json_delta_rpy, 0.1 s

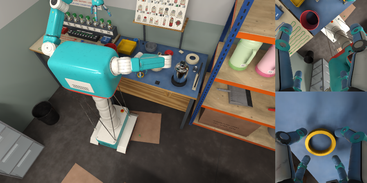R 351 -249 785, 1 -1 -100, 29 -96 1, 72, tips 0 -43 123, 42 0 123, 0 42 123, -42 0 123. L 377 33 1340, -1 0 -100, 0 -100 0, 126, tips 0 73 123, 73 0 123, 0 -73 123, -73 0 123. Base. Camera -633 -616 2019, 52 22 -82, 30 -95 -6

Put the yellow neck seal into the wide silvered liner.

{"right": {"position": {"x": 0.5, "y": 0.4, "z": -1.6}, "grip": 0.54}}
